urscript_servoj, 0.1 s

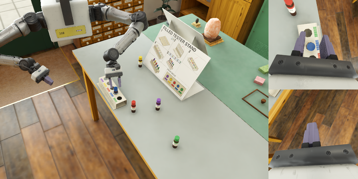R joints 67 67 -79 129 46 -31 -145, 492 -190 64, 63 61 -48, 70 -71 0, 0. L joints 102 35 -108 93 -124 53 68, 692 165 115, 72 -8 -69, -11 -99 0, 37. Torso joints 236. Base. Camera 1552 -25 986, -66 23 -72, 32 95 1
servoj([1.1654, 1.1696, -1.3849, 2.2540, 0.8012, -0.5383, -2.5256]) # right
rq_move(255) # right
servoj([1.7865, 0.6061, -1.8918, 1.6152, -2.1592, 0.9211, 1.1849]) # left
rq_move(155) # left
set_torso([0.236])
set_base([0.000, 0.000, 0.0000])

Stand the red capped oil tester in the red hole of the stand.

servoj([1.1648, 1.1693, -1.3852, 2.2529, 0.8006, -0.5375, -2.5261]) # right
servoj([1.8220, 0.5920, -1.8906, 1.5421, -2.0979, 0.9048, 1.1270]) # left
rq_move(141) # left
set_base([0.000, 0.000, 0.0001])
